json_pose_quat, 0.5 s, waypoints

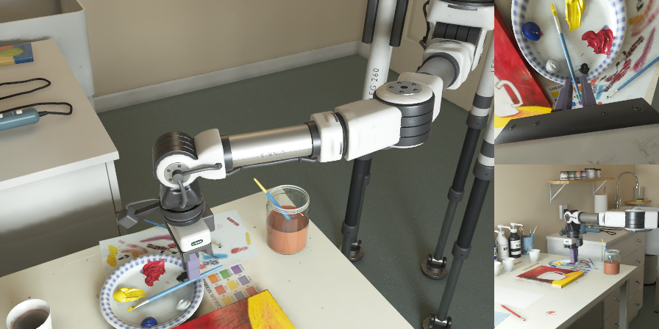R 784 -386 42, -2 2 -100, -73 -68 0, 16. Camera 1333 -111 675, -78 -25 -57, -30 95 0
{"arm": {"position": [0.784, -0.386, 0.042], "rotation": [0.005, -0.916, 0.400, 0.014], "gripper": 0.016}}

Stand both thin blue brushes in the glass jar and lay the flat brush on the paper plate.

{"arm": {"position": [0.741, -0.425, 0.082], "rotation": [0.032, -0.838, 0.544, 0.033]}}
